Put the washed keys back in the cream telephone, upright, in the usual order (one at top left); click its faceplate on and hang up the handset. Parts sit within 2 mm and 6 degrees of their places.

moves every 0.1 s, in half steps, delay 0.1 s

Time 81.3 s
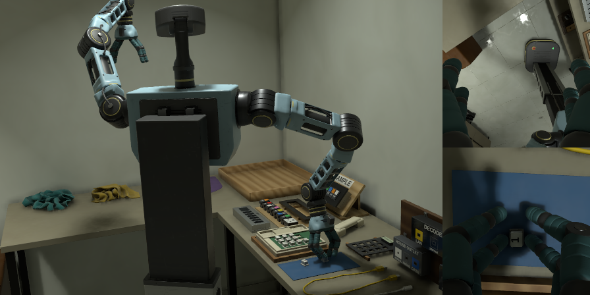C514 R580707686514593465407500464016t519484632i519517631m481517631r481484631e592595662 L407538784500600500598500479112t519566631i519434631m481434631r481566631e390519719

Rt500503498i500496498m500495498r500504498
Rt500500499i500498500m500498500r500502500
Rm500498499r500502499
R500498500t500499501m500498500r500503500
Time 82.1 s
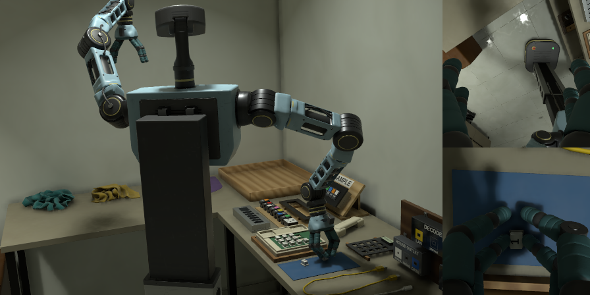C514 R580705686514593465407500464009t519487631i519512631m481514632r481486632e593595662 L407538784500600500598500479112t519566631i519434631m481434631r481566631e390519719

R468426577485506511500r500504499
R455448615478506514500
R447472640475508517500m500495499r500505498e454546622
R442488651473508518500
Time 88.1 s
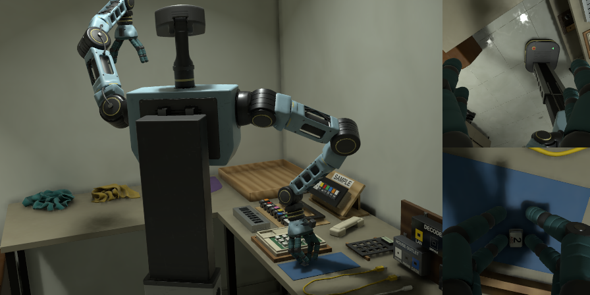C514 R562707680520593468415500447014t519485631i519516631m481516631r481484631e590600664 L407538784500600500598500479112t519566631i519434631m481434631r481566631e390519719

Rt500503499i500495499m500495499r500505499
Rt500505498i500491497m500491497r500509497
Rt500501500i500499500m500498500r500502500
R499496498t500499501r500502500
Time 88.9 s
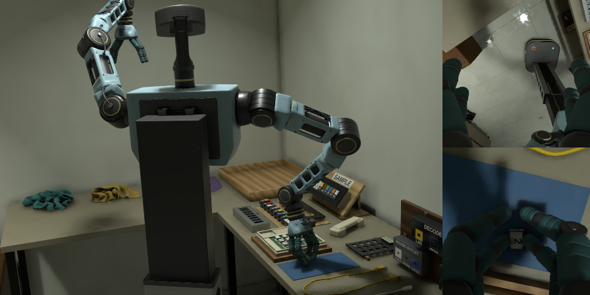C514 R562703680519593468413500450008t519488631i519512631m481514632r481486632e591597662 L407538784500600500598500479112t519566631i519434631m481434631r481566631e390519719

R493438529499580492500m500496499e513468499
R492452538496602491500i500501500r500504498
R491468545494616492500
R491480550492620492500m500495498
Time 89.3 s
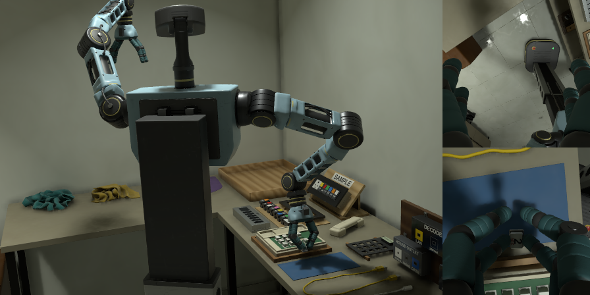C514 R561695686505592461400505498008t519488631i519512631m481514632r481486631e593593662 L407538784500600500598500479112t519566631i519434631m481434631r481566631e391519719

R492488553491622493500r500505498
R493492555490622496500
R496494556490622496500m500495498
R496496558488622498500m500494498
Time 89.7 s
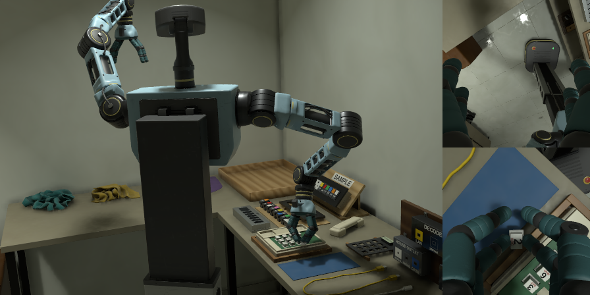C514 R559693694483590460417509555009t519488631i519513631m481514631r481486631e593594663 L407538784500600500598500479112t519566631i519434631m481434631r481566631e390519719

R499498559489622500500
R502498560490622502500r500506498
R508500560491620504500
R510498559492620506500m500493498e504490485
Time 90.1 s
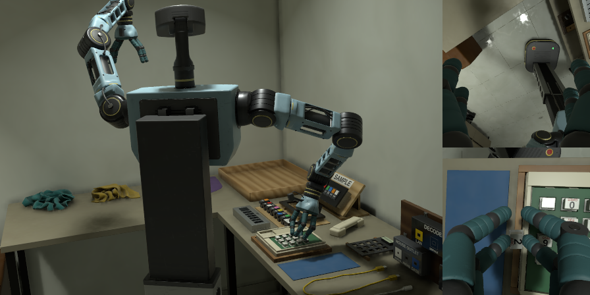C514 R559693704460588474470514594009t519488631i519513631m481514631r481486631e593594662 L407538784500600500598500479112t519566631i519434631m481434631r481566631e390519719

R512500558492622508500
R513500555493622509500
R515502555496622510500r500507498
R515504550498620512500
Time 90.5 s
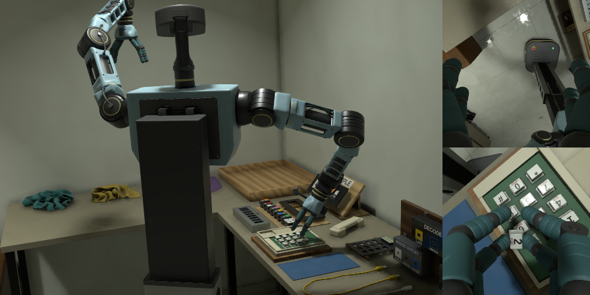C514 R561693716447584506543520588009t519488631i519513631m481514632r481486631e594592658 L407537784500600500598500479112t519566631i519434631m481434631r481566631e390519719

R515506546500614511500m500493497
R513510540502604510500
R511514530503584507500m500492497
R506516519502560506500r500508497
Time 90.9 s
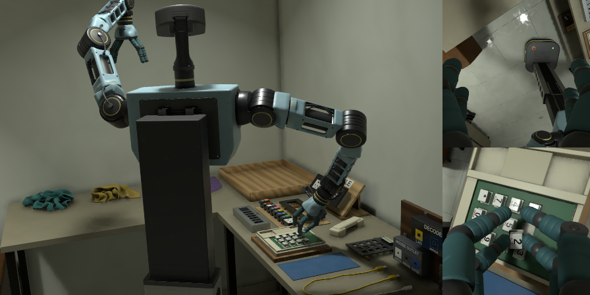C514 R563695724455582537584525548009t519488631i519513631m481513631r481486632e594591654 L407537784500600500598500479112t519566631i519434631m481434631r481566631e390519719

R502512510503536503500
hold
hold
Rm500492497r500509497
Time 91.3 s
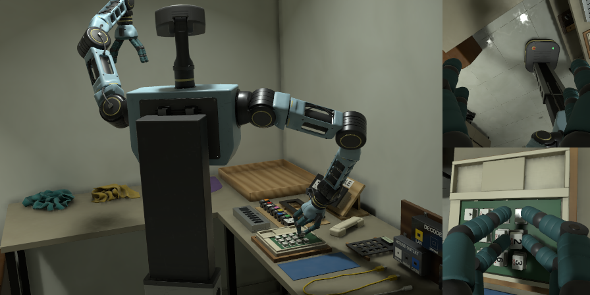C514 R564696726460580544590525535009t519488631i519513631m481513631r481486631e594592654 L407538784500600500598500479112t519566631i519434631m481434631r481566631e390519719

hold
hold
R498508496m500491497r500509496
R499516498498500501500
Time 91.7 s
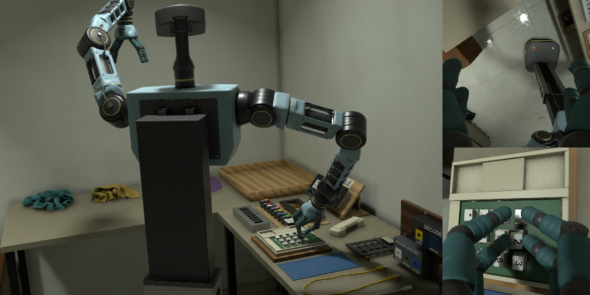C514 R564696726460580544590525535009t519488631i519513631m481513631r481487631e594592654 L407537784500600500598500479112t519566631i519434631m481434631r481566631e390519719

R499518498
R499516498
R501510497
hold
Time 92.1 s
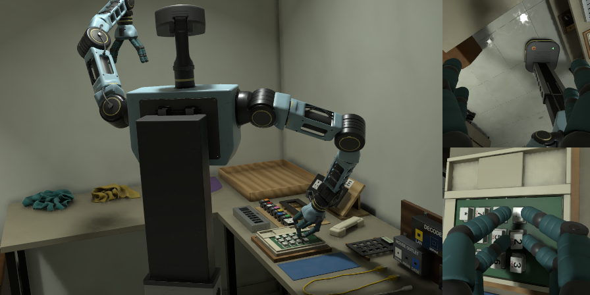C514 R564699725460581544590526535009t519488631i519513631m481514631r481487631e593594654 L407537784500600500598500479112t519566631i519434631m481434631r481566631e390519719

R503500497r500509496
R503500497t500494500i500506500m500496497r500504497
R503500497m500498497r500503497
Rm500499497r500502497
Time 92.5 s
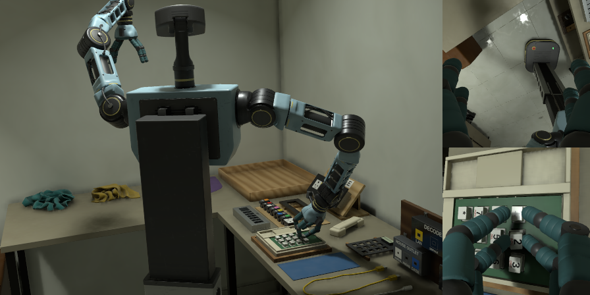C514 R565700725460581544590526535016t519483631i519516631m481514631r481486630e593595654 L407537784500600500598500479112t519566631i519434631m481434631r481566631e390519719

Rm500499498r500501498
Rm500499499r500500499
Rm500500499
Rm500501500r500499501
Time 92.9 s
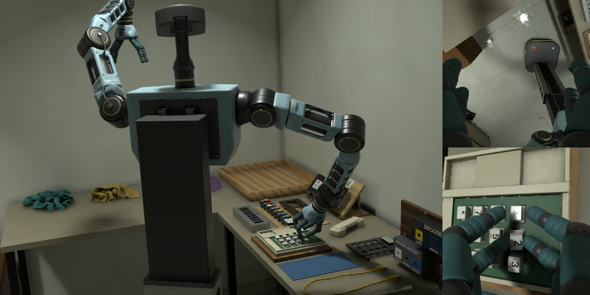C514 R565700725460581544590526535020t519482631i519519631m481515629r481485629e593595654 L407537784500600500598500479112t519566631i519434631m481434631r481566631e390519719

Rr500499501
Rm500502501r500498502
Rm500503501r500497501
Rm500503502
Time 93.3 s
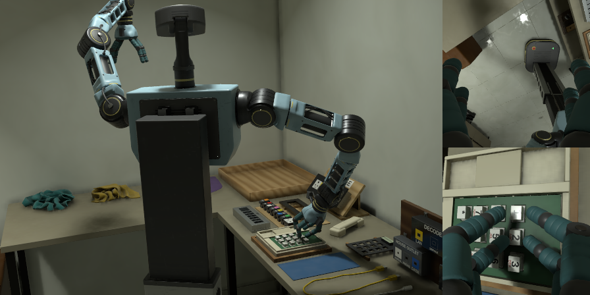C514 R565700725460581544590526535020t519482631i519519631m481516630r481483631e593595654 L407537784500600500598500479112t519566631i519434631m481434631r481566631e390519719

hold
R499492498
R499478498m500503501
R507454497499500498500
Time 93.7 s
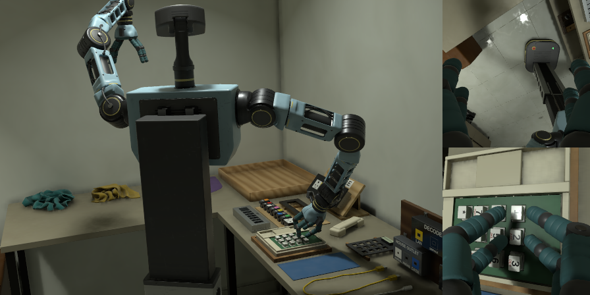C514 R565699725460581544590526535020t519482631i519519631m481518631r481482631e593594654 L407538784500600500598500479112t519566631i519434631m481434631r481566631e390519719

R522428495496500495500m500501500
R549410492490498491500t500492499i500507500m500508500r500492500
R576404489486498487500t500492500m500507500
R598406484480498484500
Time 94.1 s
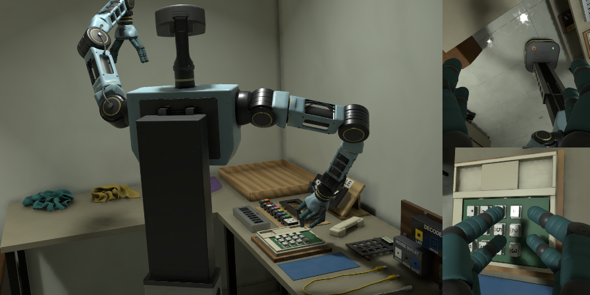C514 R571686724463584540591523534030t519476631i519523631m481523631r481477631e596583650 L407537784500600500598500479112t519566631i519434631m481434631r481566631e390519719

R612410483480500483500t500498500
R618414482477500482500
R621416483478498479500i500501500
R621416483478498479500
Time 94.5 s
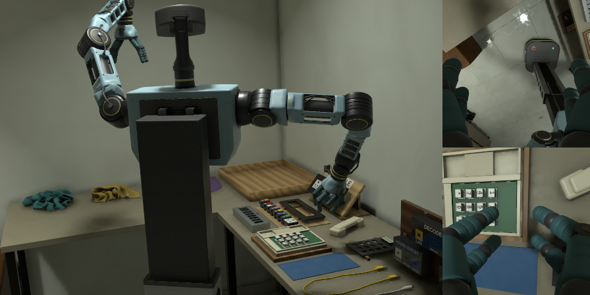C514 R590672721472591529593518532035t519474631i519526631m481526631r481474631e596575645 L408537784500600500598500479112t519566631i519434631m481434631r481566631e390519719

R623416482478498479500
R620416481478500479500
R621416483478498479500
R620418481478498479500
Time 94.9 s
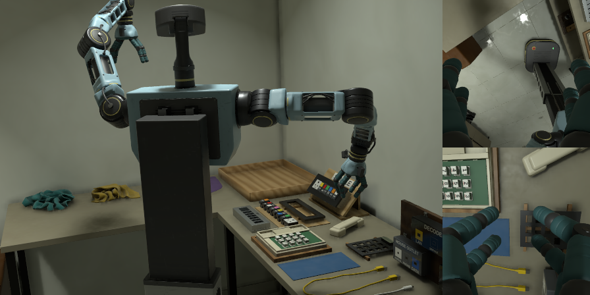C514 R610659718483597518594511531035t519474631i519526631m481526631r481474631e596572644 L408537784500600500598500479112t519566631i519434631m481434631r481566631e390519719

R621418483478498479500
R617422483478500479500
R608426484481500480500
R590438486484500483500
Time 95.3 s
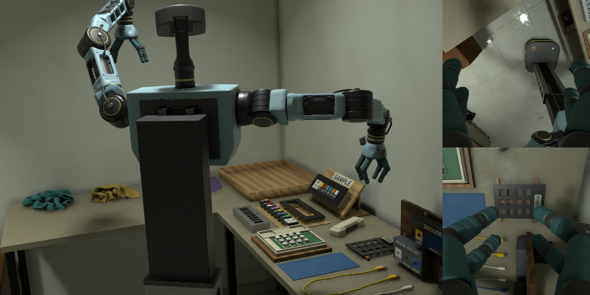C514 R628648716493599507595505531035t519474631i519526631m481526631r481474631e596572646 L408537784500600500598500479112t519566631i519434631m481434631r481566631e390519719

R567452489487498486500
R542468491
hold
R506492498497500497500
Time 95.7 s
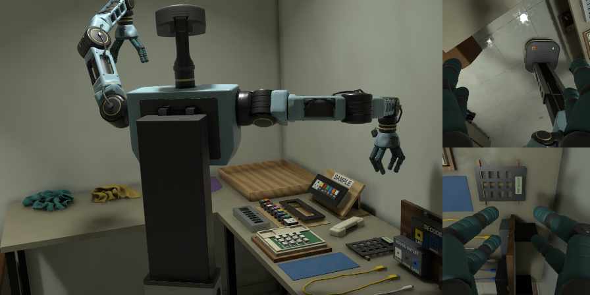C514 R640640714500600501595500531035t519474631i519526631m481526631r481474631e597575650 L408537784500600500598500479112t519566631i519434631m481434631r481566631e390519719

hold
hold
hold
hold
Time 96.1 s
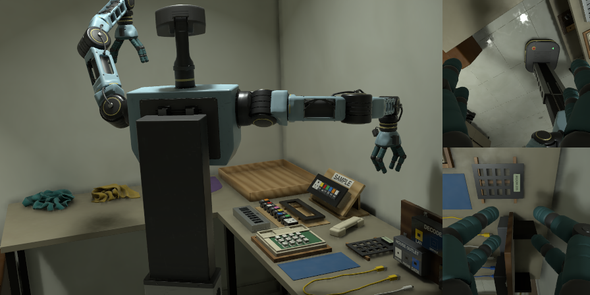C514 R640640714500600499595500531035t519474631i519526631m481526631r481474631e597575651 L408537784500600500598500479112t519566631i519434631m481434631r481566631e390519719

hold
hold
hold
hold
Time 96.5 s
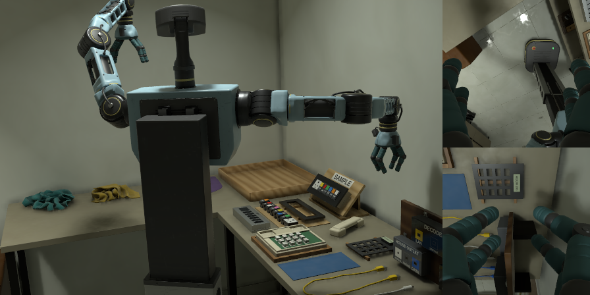C514 R640640714500600499595500531035t519474631i519526631m481526631r481474631e597575651 L408537784500600500598500479112t519566631i519434631m481434631r481566631e390519719

R496500500 L497502497
R496506500e500510500 L497508497e503510503
R497518497e500520500 L497520497e503520503
R497530497e500534500 L497532497e503534503
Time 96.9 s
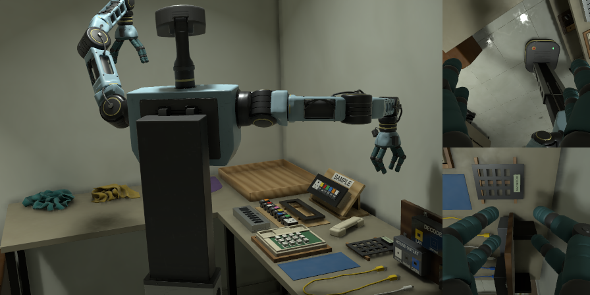C514 R640641714500600499595500531035t519474631i519526631m481526631r481474631e597576651 L408539784500600500598500479112t519566631i519434631m481434631r481566631e390520719

R497542499e500546500 L497544497e503546503
R497552499e501554502 L497554497e501554502
R497562499e499560503 L497566497e494560501
R497566499e499560503 L497568497e491560499
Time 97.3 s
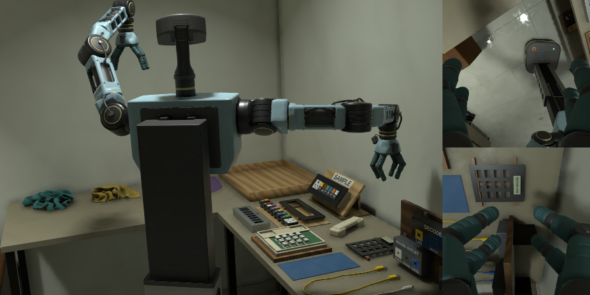C514 R640649714500600500595500531035t519474631i519526631m481526631r481474631e597584651 L408547784500600500598500479112t519566631i519434631m481434631r481566631e390528719

R497560497e501558502 L497562497e496558502
R497554499e501556502 L497556497e503556501
R499556498e501558502 L497556497e503556501
R499554498e501558502 L497556497e503556503
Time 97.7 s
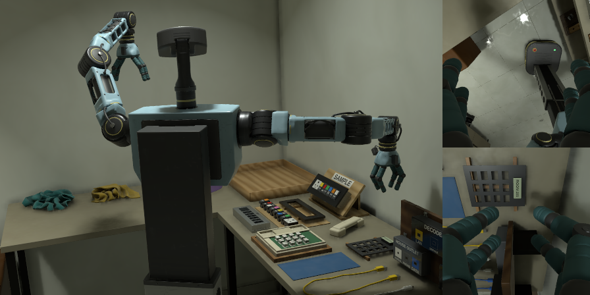C514 R640659714500600500595500531035t519474631i519526631m481526631r481474631e597593651 L408557784500600500598500479112t519566631i519434631m481434631r481566631e389537718

R497556497e500558500 L497556497e502558504
R497554499e500558500 L497556497e502558504
R497554499e500558500 L497556497e503558503
R497554499e501560502 L497556497e503558503
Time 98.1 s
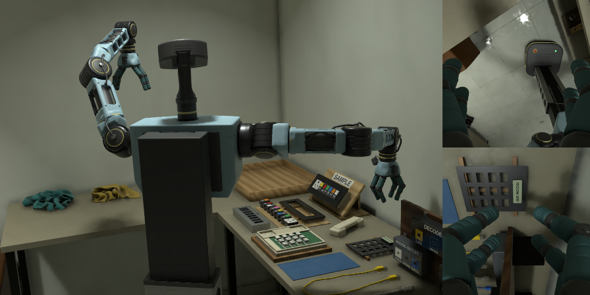C514 R640669714500600500595500531035t519474631i519526631m481526631r481474631e597602651 L408566784500600500598500479112t519566631i519434631m481434631r481566631e389547718

R497554499e500558500 L497556497e503558503
R497556497e500560500 L497558497e502558504
R497556499e500558500 L497558497e502558504
R497556497e500558500 L497558499e503558503
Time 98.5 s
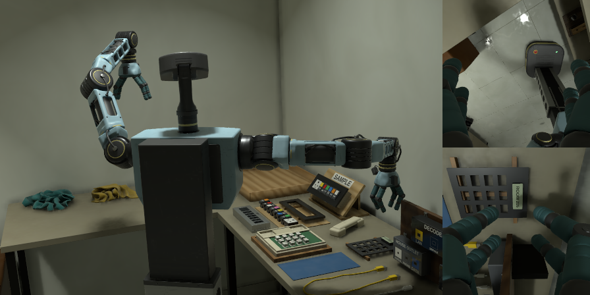C514 R640678714500600499595500531035t519474631i519526631m481526631r481474631e597612651 L408576784500600500598500479112t519566631i519434631m481434631r481566631e389556718

R497552499e501558502 L497554499e503558503
R499552498e501558502 L497556499e503556503
R499554498e501558502 L497556497e501556502
R499552498e501556502 L497554497e503556501
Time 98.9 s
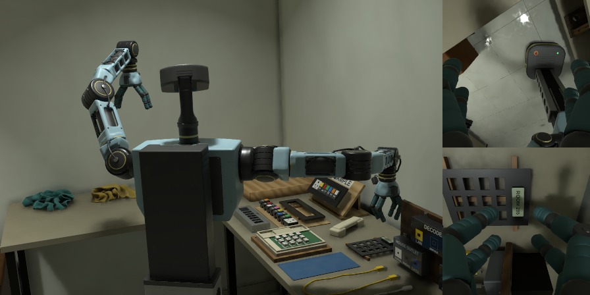C514 R640687714500600499595500531035t519474631i519526631m481526631r481474631e597621651 L408585784500600500598500479112t519566631i519434631m481434631r481566631e389565718

R497552499e500556500 L497554497e503556503
R497552499e500556500 L497554497e503556503
R497548499e500556500 L497550497e506556504
R497540499e500554500 L497542497e513554505
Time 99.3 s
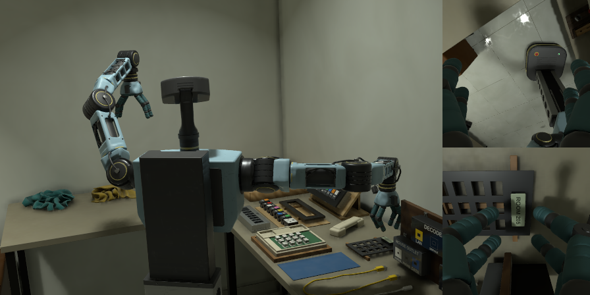C514 R640696714500600500595500531035t519474631i519526631m481526631r481474631e597630651 L407594784500600500598500479112t519566631i519434631m481434631r481566631e389574718

R497528499e500540500 L498528496e511540506
Re500524500 L498516496
hold
hold
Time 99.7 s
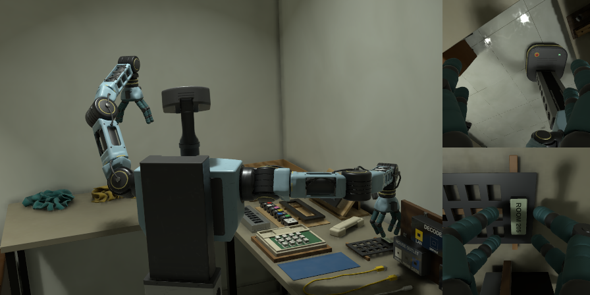C514 R640700714500600499595500531035t519474631i519526631m481526631r481474631e597635651 L408597784500600500598500479112t519566631i519434631m481434631r481566631e391579719

hold
R501514497502500499500
R506528498503500501500 L497502499
R506540498
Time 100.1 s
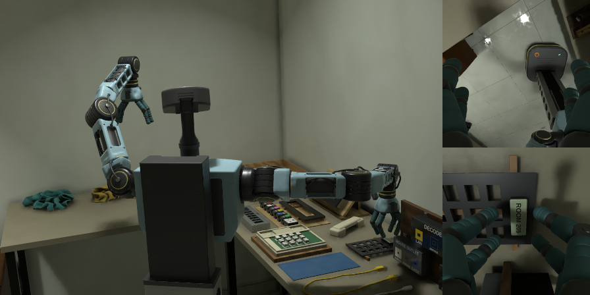C514 R640701714500600500595500531035t519474631i519526631m481526631r481474631e597635651 L408597784500600500598500479112t519566631i519434631m481434631r481566631e390579719

R503542497
R498530496
hold
R497504499
